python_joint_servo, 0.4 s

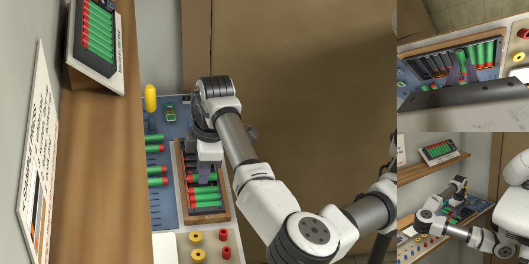R joints -28 104 77 119 77 93 99, 599 -230 45, 10 -2 -99, 21 98 0, 17. Torso joints 477. Camera 899 635 1021, -23 -69 -68, -95 32 0
arm.servo_j([-0.493, 1.823, 1.350, 2.077, 1.346, 1.621, 1.735])
arm.gripper.move(0.017)
torso.move(0.477)

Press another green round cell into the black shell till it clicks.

arm.servo_j([-0.494, 1.815, 1.363, 2.087, 1.359, 1.611, 1.730])
arm.gripper.move(0.032)
